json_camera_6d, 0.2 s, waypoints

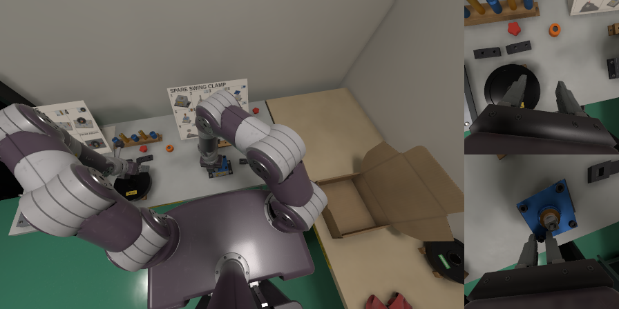R -92 74 870, 0 47 89, 100 8 -4, 20. L -423 60 797, 6 9 99, 99 13 -7, 60. Base. Camera 902, 0 -46 -89
{"right": {"position": [-0.092, 0.074, 0.870], "rotation": [0.087, -0.882, 0.463, 0.996, 0.075, -0.043], "gripper": 0.020}, "left": {"position": [-0.423, 0.060, 0.797], "rotation": [0.141, -0.987, 0.080, 0.988, 0.135, -0.072], "gripper": 0.060}, "base": [0.000, 0.000, 0.000]}

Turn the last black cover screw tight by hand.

{"right": {"position": [-0.093, 0.074, 0.871], "rotation": [-0.019, -0.885, 0.466, 1.000, -0.016, 0.010], "gripper": 0.000}, "left": {"position": [-0.422, 0.059, 0.797], "rotation": [0.148, -0.986, 0.080, 0.987, 0.141, -0.077], "gripper": 0.060}, "base": [0.000, 0.000, 0.000]}
